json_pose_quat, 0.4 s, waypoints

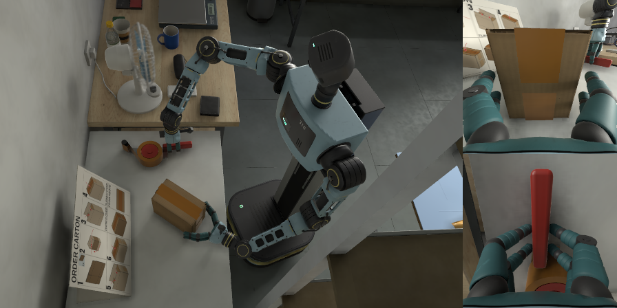R 470 -312 29, 0 0 -100, 18 98 0, 22, tips 19 -18 130, 19 20 131, -19 19 131, -19 -19 131. L 498 65 60, 60 -80 0, -80 -60 0, 112, tips 19 74 127, 19 -74 127, -19 -74 127, -19 74 127. Base. Camera 720 565 1489, -28 -44 -85, -92 39 10
{"right": {"position": [0.470, -0.312, 0.029], "rotation": [0.002, -0.091, -0.996, 0.000], "gripper": 0.022, "thumb": [0.019, -0.018, 0.130], "index": [0.019, 0.020, 0.131], "middle": [-0.019, 0.019, 0.131], "ring": [-0.019, -0.019, 0.131]}, "left": {"position": [0.498, 0.065, 0.060], "rotation": [0.317, 0.633, -0.319, 0.631], "gripper": 0.112, "thumb": [0.019, 0.074, 0.127], "index": [0.019, -0.074, 0.127], "middle": [-0.019, -0.074, 0.127], "ring": [-0.019, 0.074, 0.127]}, "base": [0.000, 0.000, 0.000]}

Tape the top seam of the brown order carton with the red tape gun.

{"right": {"position": [0.470, -0.313, 0.029], "rotation": [-0.001, -0.091, -0.996, 0.000], "gripper": 0.050, "thumb": [0.019, -0.033, 0.131], "index": [0.019, 0.033, 0.131], "middle": [-0.019, 0.034, 0.131], "ring": [-0.019, -0.033, 0.131]}, "left": {"position": [0.498, 0.066, 0.060], "rotation": [0.317, 0.633, -0.318, 0.631], "middle": [-0.019, -0.073, 0.127]}, "base": [0.000, 0.000, -0.001]}
